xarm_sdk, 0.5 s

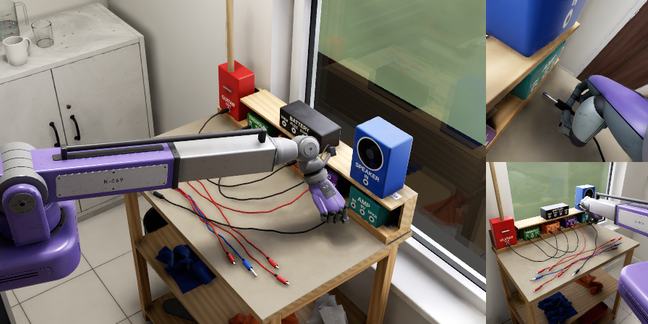R 829 -23 876, 10 12 -99, 32 -95 -8, 0, tips 18 37 104, 19 58 104, 7 33 70, -8 29 64, -17 31 57. Base. Camera 227 -1182 2053, 22 76 -61, 96 -28 0
arm.set_servo_cartesian([828.7, -23.0, 876.4, -175.2, -7.9, 17.8])
arm.set_gripper_position(0)
arm.move_thumb(18.0, 36.8, 103.9)
arm.move_index(19.4, 57.9, 103.5)
arm.move_middle(6.6, 32.6, 70.2)
arm.move_ring(-7.8, 29.0, 64.4)
arm.move_little(-17.1, 30.7, 57.0)
base.move(0.0, 0.0, 0.0)

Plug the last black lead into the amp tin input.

arm.set_servo_cartesian([847.7, -16.8, 876.6, -175.2, -7.9, 17.8])
arm.move_thumb(22.2, 61.0, 85.7)
arm.move_index(24.0, 36.0, 85.1)
arm.move_middle(6.5, 32.6, 70.1)
arm.move_ring(-8.7, 29.3, 63.8)
arm.move_little(-16.7, 30.7, 57.9)
